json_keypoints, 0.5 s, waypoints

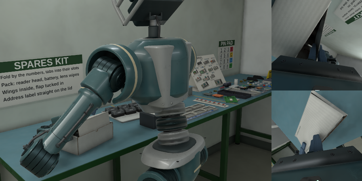R 377 -37 958, 37 14 -92, -63 -69 -36, 0. L 406 58 920, 27 -95 -13, 35 -2 94, 8. Base. Camera -517 907 1346, 56 -80 -22, -82 -57 -2
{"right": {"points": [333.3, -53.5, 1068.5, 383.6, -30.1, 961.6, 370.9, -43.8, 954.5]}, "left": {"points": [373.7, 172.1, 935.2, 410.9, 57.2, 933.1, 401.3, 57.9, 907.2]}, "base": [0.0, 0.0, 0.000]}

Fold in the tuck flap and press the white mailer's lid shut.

{"right": {"points": [334.2, -54.3, 1063.6, 384.5, -30.4, 956.9, 371.6, -44.5, 949.6]}, "left": {"points": [373.0, 174.3, 935.1, 414.8, 59.1, 945.2, 396.1, 60.4, 895.0]}, "base": [-0.1, -0.2, 0.000]}
